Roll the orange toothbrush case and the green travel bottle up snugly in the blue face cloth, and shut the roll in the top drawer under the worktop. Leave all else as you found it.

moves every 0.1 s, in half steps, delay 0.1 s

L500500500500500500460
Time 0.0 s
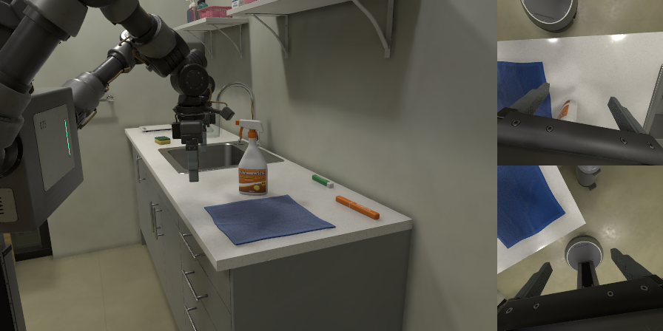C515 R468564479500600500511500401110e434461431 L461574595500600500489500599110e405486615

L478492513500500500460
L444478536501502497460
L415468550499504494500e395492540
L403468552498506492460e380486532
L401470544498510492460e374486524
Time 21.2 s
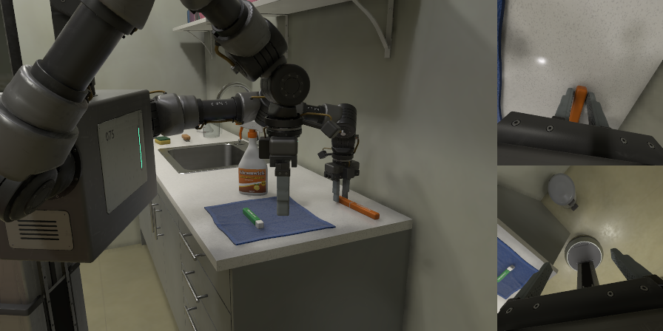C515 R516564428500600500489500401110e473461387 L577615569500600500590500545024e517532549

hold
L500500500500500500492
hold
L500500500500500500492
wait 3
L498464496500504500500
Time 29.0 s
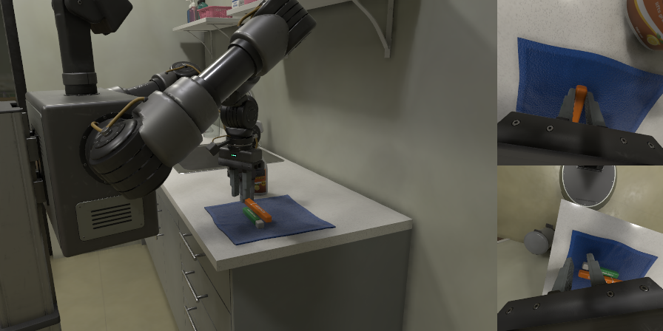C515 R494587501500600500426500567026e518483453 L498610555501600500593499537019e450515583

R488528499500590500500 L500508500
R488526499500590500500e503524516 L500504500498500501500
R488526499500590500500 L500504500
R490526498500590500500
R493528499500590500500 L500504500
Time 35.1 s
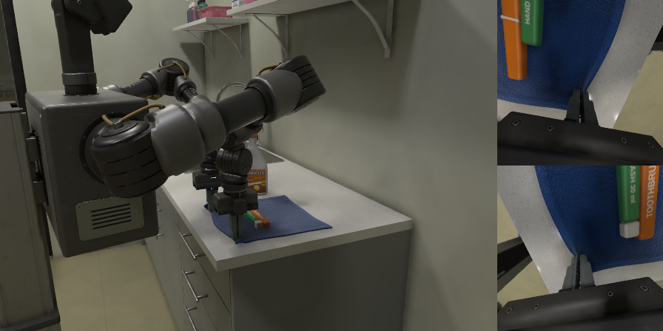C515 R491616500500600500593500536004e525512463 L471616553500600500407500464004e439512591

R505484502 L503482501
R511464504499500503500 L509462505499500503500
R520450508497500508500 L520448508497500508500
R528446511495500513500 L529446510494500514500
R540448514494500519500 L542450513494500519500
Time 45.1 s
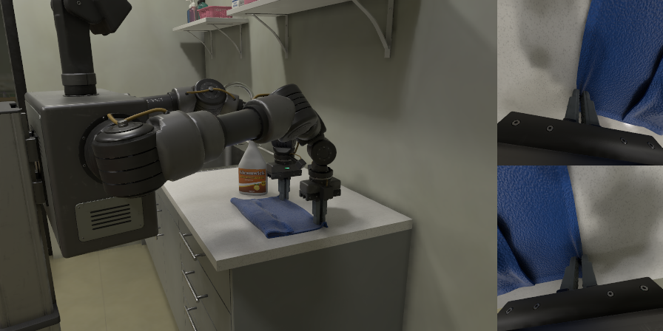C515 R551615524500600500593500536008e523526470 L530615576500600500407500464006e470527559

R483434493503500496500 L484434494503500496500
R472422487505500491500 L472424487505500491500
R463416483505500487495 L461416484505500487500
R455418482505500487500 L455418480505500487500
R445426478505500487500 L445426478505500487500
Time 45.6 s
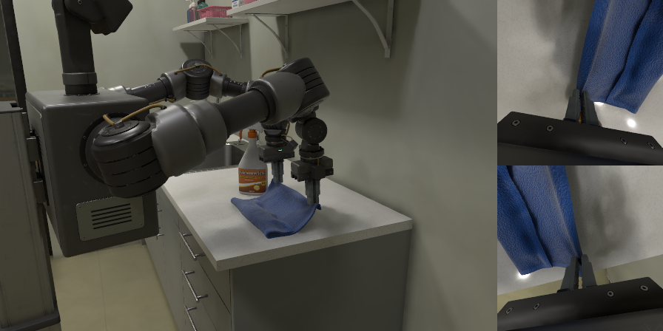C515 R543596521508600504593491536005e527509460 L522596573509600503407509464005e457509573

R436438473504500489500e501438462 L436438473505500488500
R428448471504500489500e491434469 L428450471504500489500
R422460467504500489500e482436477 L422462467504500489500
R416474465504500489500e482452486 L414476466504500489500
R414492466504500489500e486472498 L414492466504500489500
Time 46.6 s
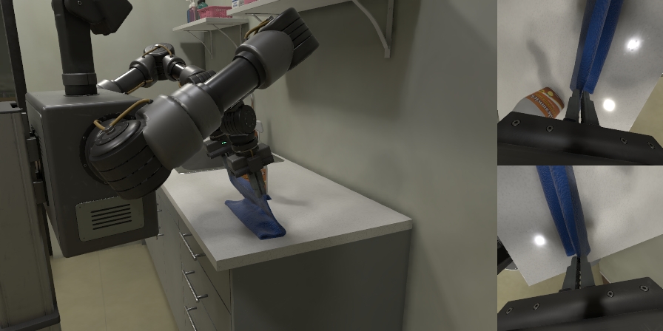C515 R506589506527596511589471534004e520490457 L486589559529595511411531465005e429499592

R458554483502500495500 L458554483501500497500
R467554487 L466556485501500497500
R472554489501500497500 L472554487501500497500
R480550490 L480548492
R484546494 L486544494
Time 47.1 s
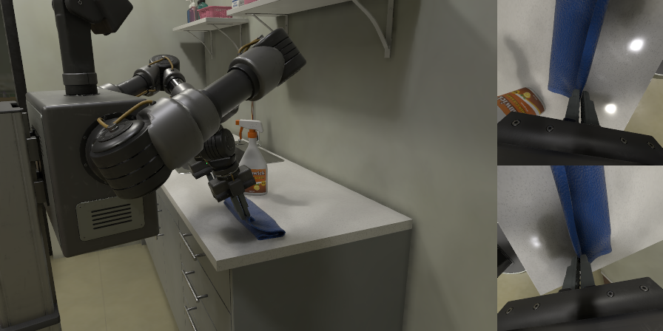C515 R496604502531594512588467534004e515500470 L476604555532594512413534466005e432510595

R488544495 L488544495
R491540495e493530521 L491540495e513528498
R496526497e493514512 L495526498
Re495502504
hold
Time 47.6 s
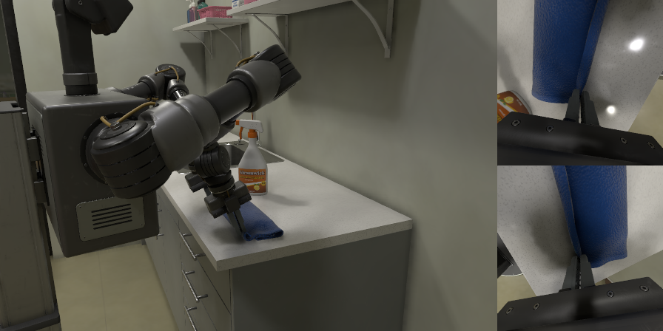C515 R494612502531594512588467534004e513506474 L474612554532594512412534466005e434516595

R499498498
R499500498500500500522 L500500500500500500521
R497498499 L497500499
R494498496 L495498498
R491498495 L491496495
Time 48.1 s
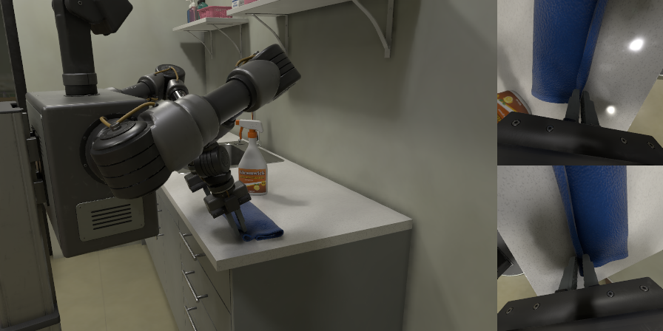C515 R494612501531594512588467534019e513506474 L474612554532594512412534466012e434517595

R491498495 L491496495
R492496497 L492498497
R492492497 L492494497
R493470495498500505500 L491470500498500505500
R496448491495500512500 L491446504497500512500
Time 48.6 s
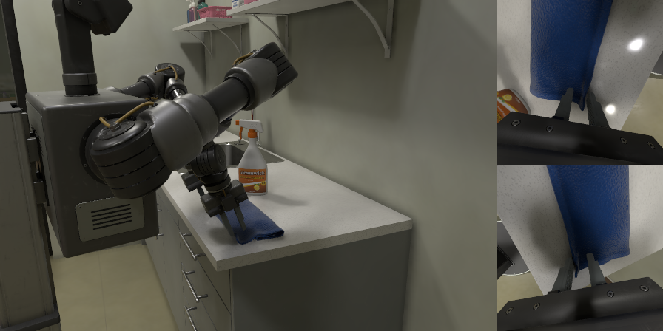C515 R492609500530595512588468534026e512503473 L471609553531594512412533466026e433513595

R504448485491500522500 L492448515492500524500
R511464481488498530500 L494462523487500533500
R517476485486498536500 L496474529484500537500
R516482488486500536500 L498480528486500536500
R509488491492500524500 L497488517492500524500
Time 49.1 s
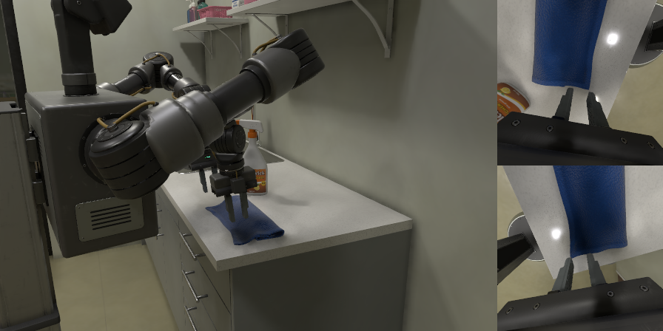C515 R494599496505600502593495537026e526500455 L470599559504600502407505464026e427506597

R502494495495500509500
R496500497498500501500
R496500502
hold
L503500501
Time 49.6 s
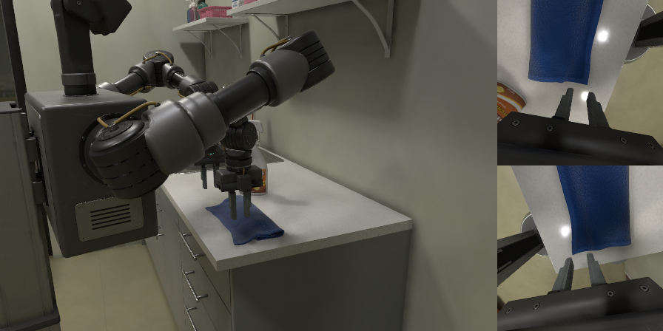C515 R494599496500600500593500537026e528500453 L469599560500600501407500464026e427505596

hold
R502500499
hold
hold
hold
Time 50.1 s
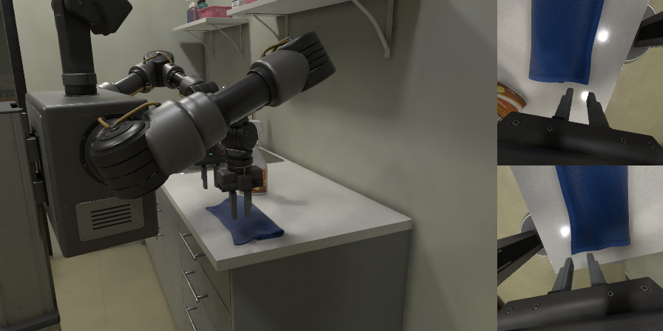C515 R494599496500600500593500537026e528500453 L469599560500600501407500464026e427505596

hold
B496500502
B484500507
B469500514
R491496495 B455499520
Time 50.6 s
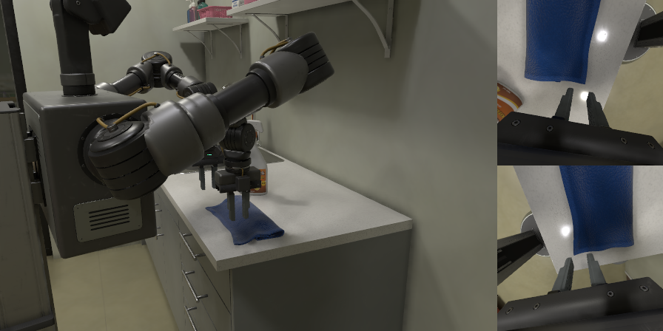C515 R490600495500600500592500538026e522500452 L463600558499600500407499462026e419505593

B447499524
B445499523
B451499521
B461499517
B477500510
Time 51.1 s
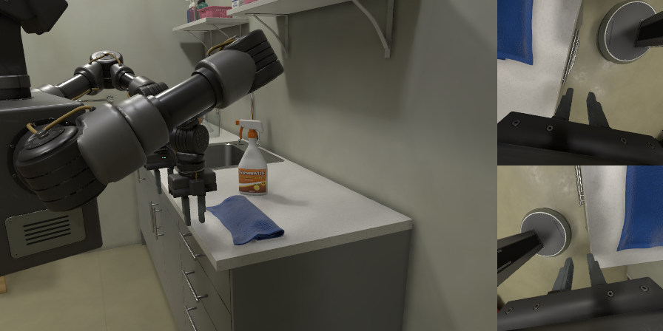C515 R462598486501600501589499546026e500500447 L430598547500600501411501455026e385505579

hold
hold
hold
hold
hold
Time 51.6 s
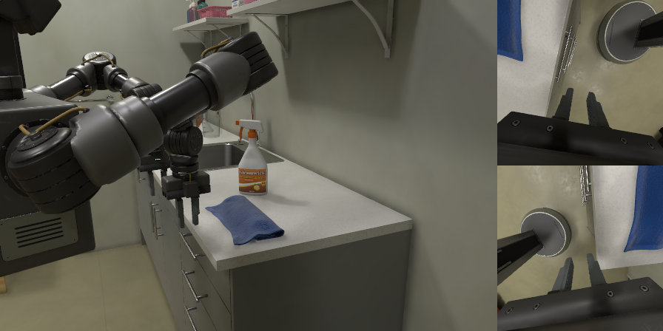C515 R461599486500600500589500546026e498500447 L430599547500600501411500454026e383505578

L497514495481476494514
L504532494462454490500
L507542496452442488500
L505540497450440489500
L504534494450442489500
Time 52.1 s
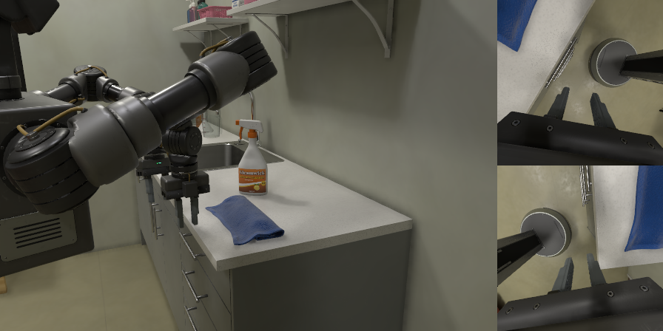C515 R461599486500600500589500546026e499500446 L430606545512595472434487426040e368519586

L503530492451442491500
L504526494451442491500
L501526497450440493500e409566504
L499524503448442494500e415556499
L499520503449444496500e418554491
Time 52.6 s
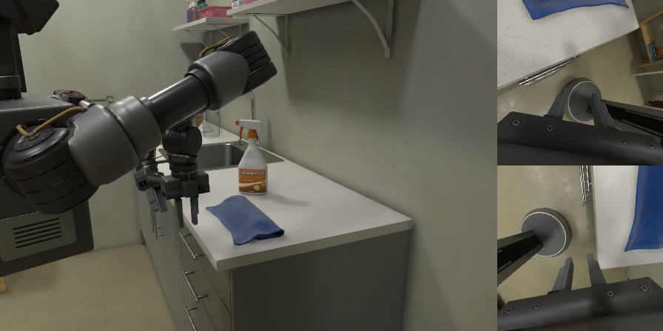C515 R461599486500600500589500546026e499500447 L431613544539575447475453415040e345537589

L497518504447444497500e423556488
L497516504447444497500
L499516507445446498500
L501518511444448499500
L507524514442450499500
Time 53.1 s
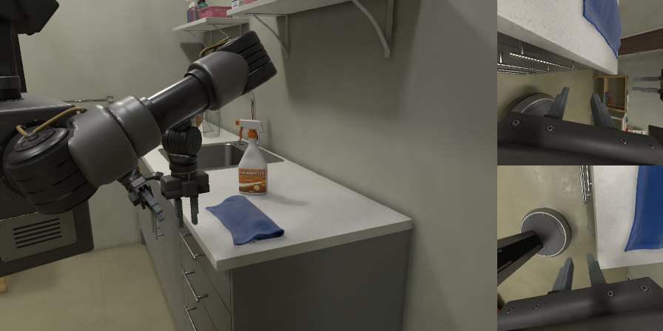C515 R461599485500600500589500546026e498500446 L430618546568547443511418445040e328551586

L512532521442448499500
L519550526442448499500
L526570534445448498500
L528588540454454498500
L526592541464460500500
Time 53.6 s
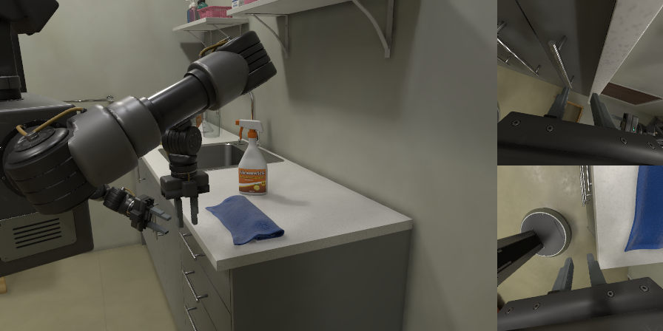C515 R461599485500600500589499546026e499500446 L435633554590523462524403499040e328570580

L519560524480474501500
L508524507e513520494
hold
hold
L521504492
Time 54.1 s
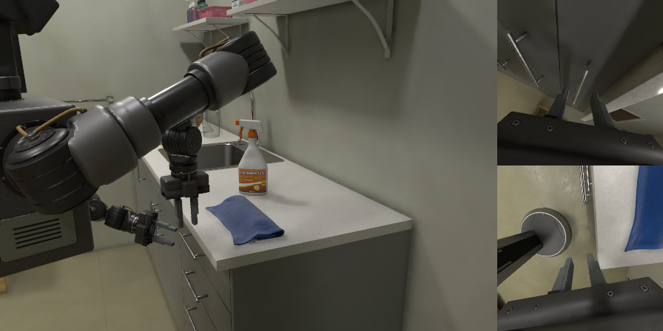C515 R461599485500600500589500546026e498500446 L438641557593520470524403510040e331577578

L539510488
L547512486
L543512488
L535510490
L525506492
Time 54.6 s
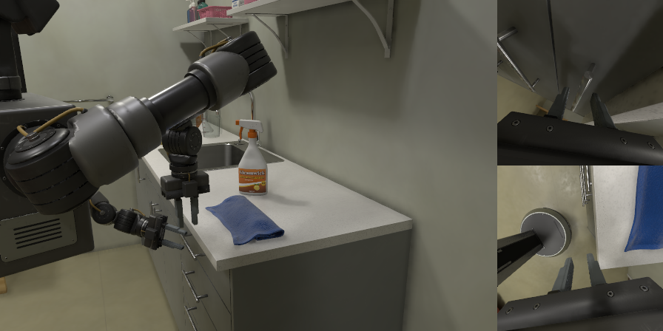C515 R461599485500600500589500546026e498500446 L448644554593520470524403510040e339582577

L513502496
L505500497
hold
hold
L500500500500500500460
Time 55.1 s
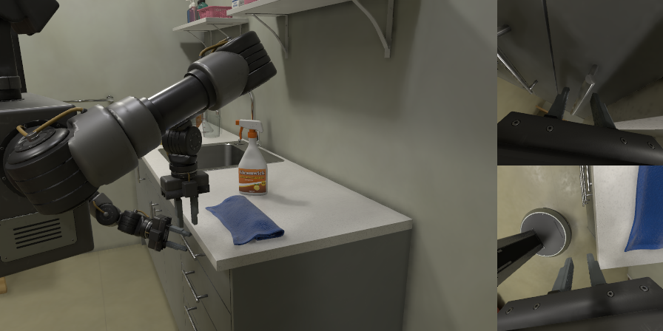C515 R461599485500600500589500546026e498500446 L450644554593520470524403510040e341583576

hold
L499500498
hold
hold
hold
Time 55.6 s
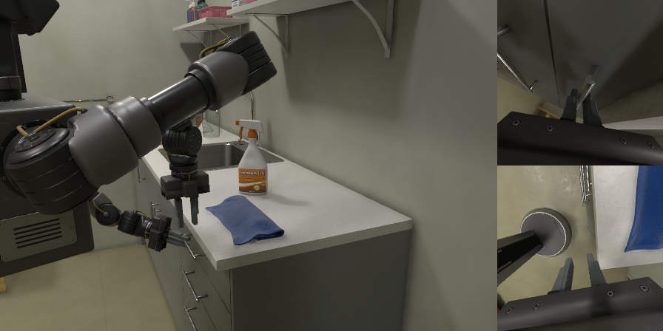C515 R461599486500600500589500546026e498500446 L450644554593520470524403510012e341583576

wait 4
L495498498
L478498491
L455498480
L423500464
L393500454
L383500448
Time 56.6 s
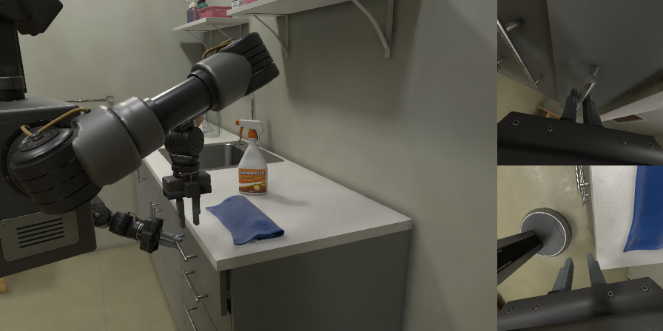C515 R461599486500600500589500546026e499500446 L437644549594520471524403510012e331581576

L389500450
L395500453
L398500454
L396500455
L395500453
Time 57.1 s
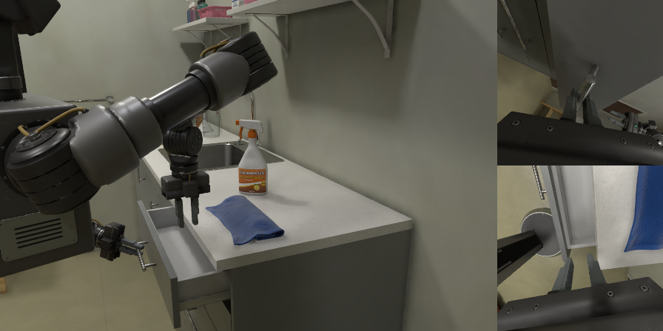C515 R461599486500600500589500546026e498500446 L409644537594520472524403509012e313576572

L401500457
L415500462
L431500469
L447500474498502501500
L471500485
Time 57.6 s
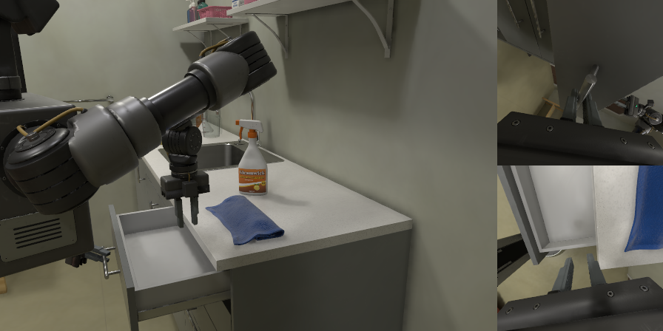C515 R461599486500600500589500546026e498500446 L389644529594520472524403510012e303572569

L488500493
hold
hold
R500500500500500500540 L499500498498502501540
R499500498500500500540 L499500498498502501540
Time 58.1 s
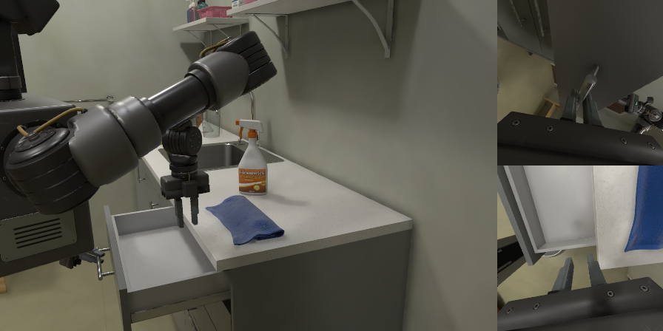C515 R461599486500600500589500546026e498500446 L387644528594520471524403510012e303572569

R499500498500500500540 L497500499498502501540
R500500500500500500540 L494500501500502500540
R500500500500500500540 L475500508500500500540
R500500500500500500538 L453498514500500500540
L448478516500500500535
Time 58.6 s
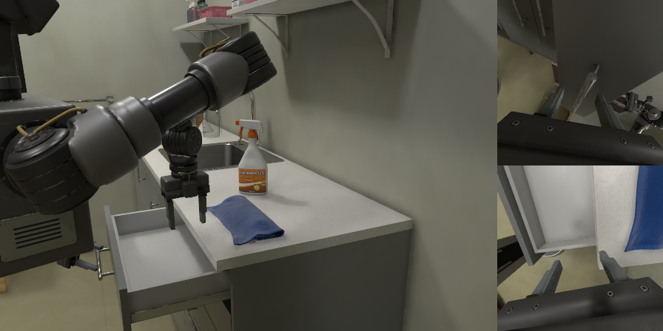C515 R461599486500600500589500546084e498501447 L382644530593520471524404510073e301570568

L455452513
L477422507
L495402503500504500500
L513394505504514494500
L525392506508526489500
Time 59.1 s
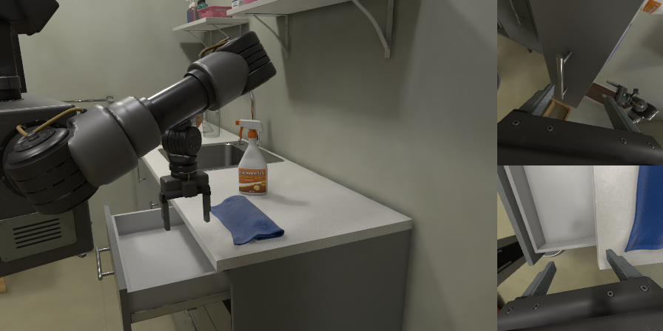C515 R461599486500600500589500546094e498501447 L376627532593521469525403509094e295554570

L536396500514540484500
L541402493523552482500
L546422489532556478500
L549444487539556474500
L557466494543556474500
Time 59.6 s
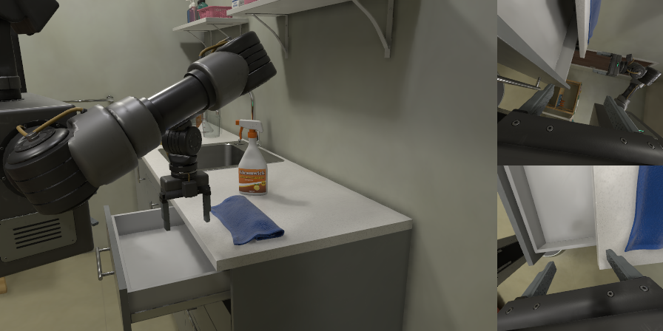C515 R461599485500600500589500546094e498501447 L388602530574517435504402479094e293537570

L564484504547554473500
L574498515549550474500
R505500502 L583504520549548474500e597562548
R530500512500502500500 L593504526550546475500e621552552
R558500523500504500500 L599506530551544477500e638534551
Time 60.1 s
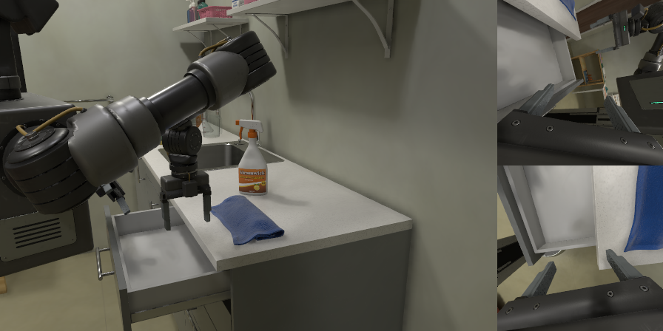C515 R463599487501600500589499546094e499501446 L408600534546535418464423447094e314551581

R575500530500504500500 L601506533550542480500
R578500531500504500500 L601502533549542483500
R575500530500504500500 L599498534548540485500
R573498531500506500500 L600496536548538490500
R572500529 L598496537547536492500
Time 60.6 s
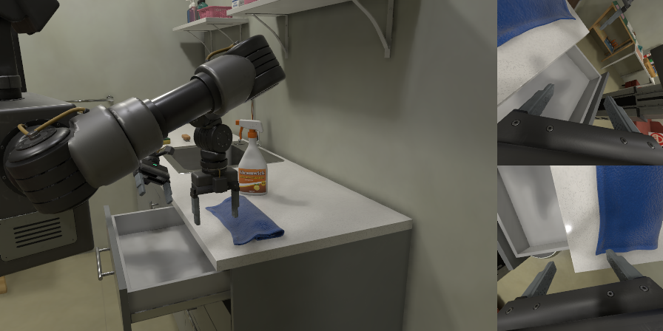C515 R480599494500600500590500543094e502502443 L432600542527560425434454440094e346552588

R573500531502504499500e501504502 L601496538548534494500e652418488
R572500529502504499500e496504506 L601496538549532496500e649398472
R571498532500504500500e495506512 L600494540548532499500e646392453
R568502529500504500500e493514517 L599496543549530500500e646400433
R565506528502506499500e494516519 L602498544550526502500e644414412
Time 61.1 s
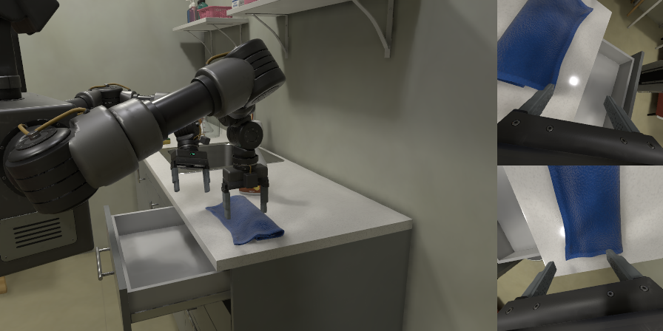C515 R501599502499600500592501539094e502505445 L461598552509588454414484452094e393525578

R561512526 L603502543549524505500e643430392
R553512523500504500500 L604506540550522507500e643456373
R533510513 L602520535550516507500
L595532527545510505500
R500498500501500497500 L561526515530506501500
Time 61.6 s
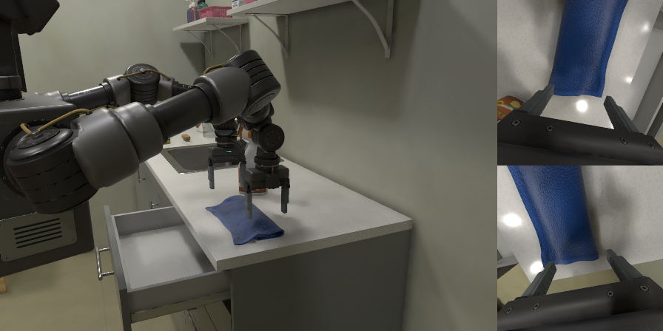C515 R512602507499600500593501536094e500509449 L485600561500600490407496463094e422516552

hold
L498506505
hold
hold
hold
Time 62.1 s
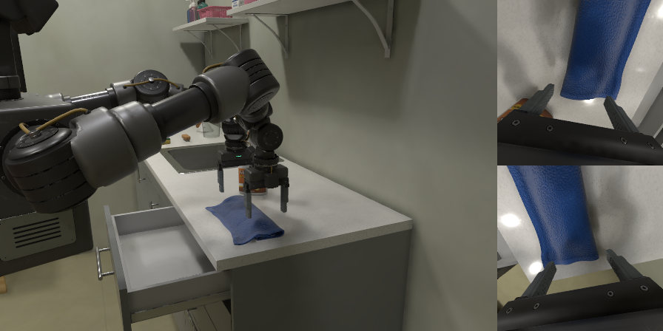C515 R512601507500600500593500536094e500509449 L490602563500600499407500464094e431520541

R503500496 L503504496
hold
R499500498
hold
hold
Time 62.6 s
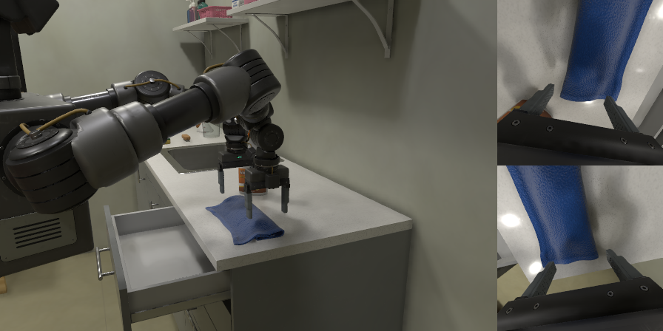C515 R512602506500600500593500536094e501509449 L490602562500600499407500464094e431521541

hold
R496522502 L498522501
R493544504 L495542504502498499500
R495556504 L495552504
R499550503 L497546504
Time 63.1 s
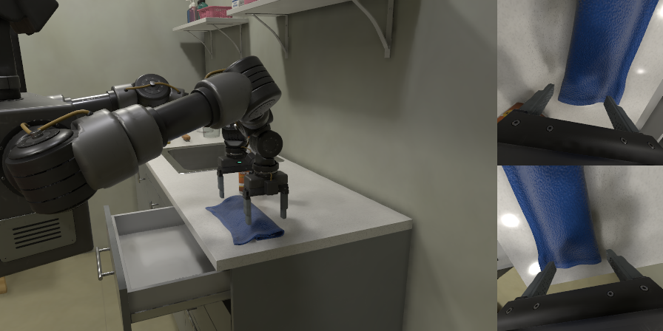C515 R511609507500600500593500536094e501514450 L490609563500600500407500464094e431525542

R500540500 L500536500
R499526498 L499526498
R499514498 L499514498
hold
hold
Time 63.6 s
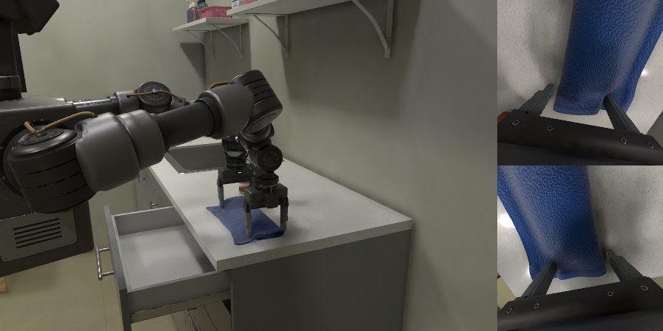C515 R511615507500600500593500536094e502519451 L490615563500600500407500464094e431529543

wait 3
R498500501 L500498500
L499496503
R498500501
hold
hold
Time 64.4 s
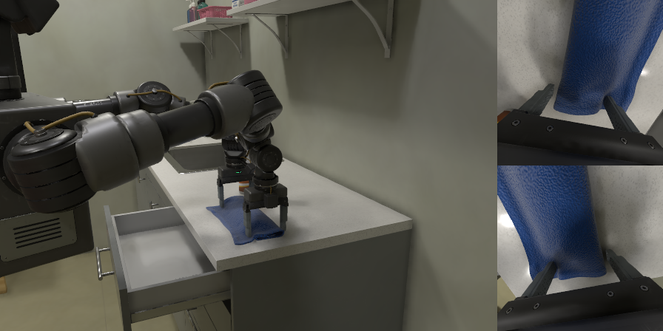C515 R511615507500600500593500536094e502519451 L490615563500600500407500464094e431528543

R501498502500500500460 L502500499500500500460
R502498504500500500460 L504500498500500500460
R503500505500500500460 L504500500500500500460
R504500505500500500490 L504498500500500500460
R504500505500500500490 L506498499500500500490
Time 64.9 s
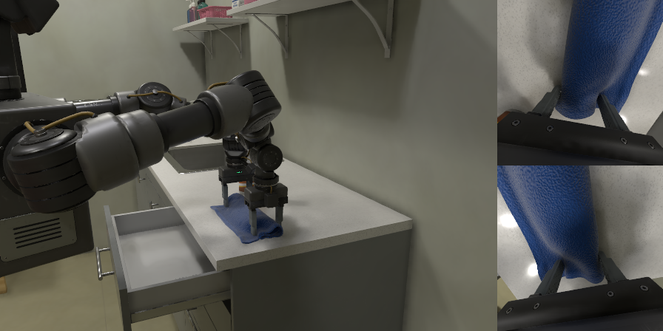C515 R512615508500600500593500536053e501519452 L491615563500600500407500464055e432529541

R504500503500500500490 L506500499500500500490
R501500502500500500490 L504500498500500500490
R500500500500500500490 L502500499500500500490
R500500500500500500490 L500498500500500500490
R500500500500500500490 L498500501500500500490
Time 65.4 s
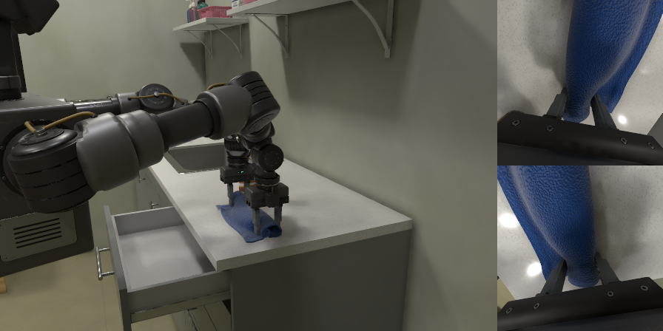C515 R512615508500600500593500537055e500519453 L491615563500600500407500464047e433530540

R500500500500500500490 L500500500500500500490
R500500500500500500490 L500500500500500500490
R500500500500500500490 L500500500500500500490
R500500500500500500490 L500500500500500500490
R500500500500500500490 L500500500500500500490
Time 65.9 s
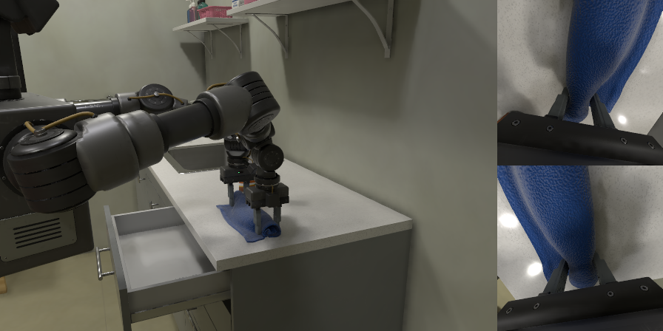C515 R512615509500600500593500537038e500519453 L491615563500600500407500464032e433530540

R499500498500500500490 L500500500500500500490
R499500498500500500490 L500500500500500500490
R500500500500500500490 L500500500500500500490
R502500499500500500490 L498500501500500500490
R500500500500500500490 L498500501500500500490
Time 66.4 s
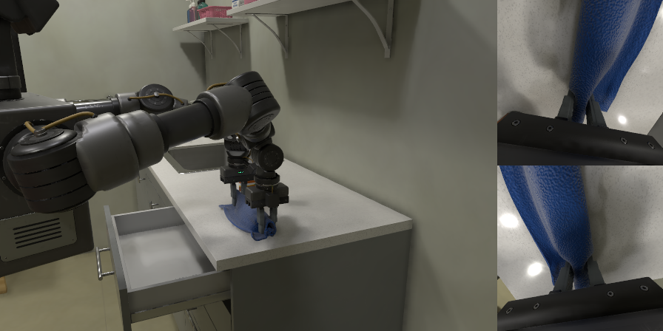C515 R512615509500600500593500537023e501519452 L491615563500600500407500464021e433530540

R500500500500500500490 L499498503500500500490
L500500500500500500492
R501500497499500498491 L500500500502500499492
R501500497499500498491 L498500501502498499492
R501500497500502500492 L499500503500498500493
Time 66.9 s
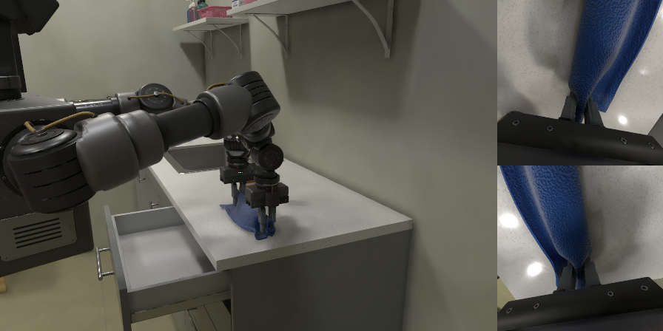C515 R512615509500600500593500537015e501519452 L491615563501600500407501464014e433529541

R502502499500502500492 L499500503501500502493
R502502499500500500493 L500500500501500502493
hold
L499500503500500500500
hold
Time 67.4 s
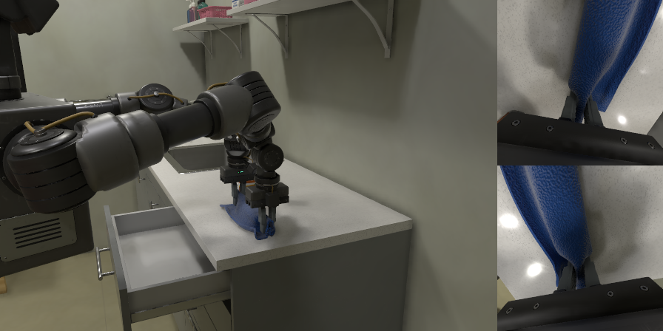C515 R512615509500600501593500537014e501519452 L491615563500600500407500464014e433530540

hold
hold
R496470495 L495470498
R490440494 L488440497
R479422493499500498500e493438486 L476422496502500499500
R464428491500500496500 L463428492503500496500
